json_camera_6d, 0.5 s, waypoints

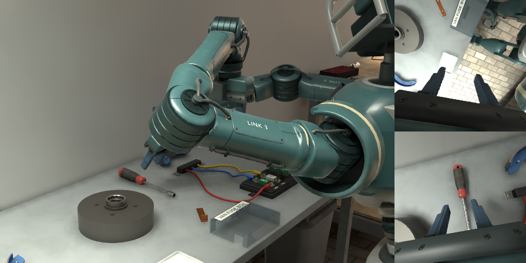R -135 91 1520, -46 66 60, 63 -23 74, 44. L 56 -1 1099, -2 95 31, 88 17 -45, 60. Base. Camera 652, 2 -95 -31
{"right": {"position": [-0.135, 0.091, 1.520], "rotation": [-0.628, -0.715, 0.308, 0.629, -0.233, 0.742], "gripper": 0.044}, "left": {"position": [0.056, -0.001, 1.099], "rotation": [0.480, -0.260, 0.838, 0.877, 0.168, -0.451], "gripper": 0.060}, "base": [0.000, 0.000, 0.000]}

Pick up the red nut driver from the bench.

{"right": {"position": [-0.137, 0.163, 1.548], "rotation": [-0.618, -0.718, 0.319, 0.643, -0.229, 0.731], "gripper": 0.031}, "left": {"position": [0.055, 0.000, 1.099], "rotation": [0.480, -0.260, 0.838, 0.877, 0.168, -0.451], "gripper": 0.060}, "base": [0.000, 0.000, 0.000]}
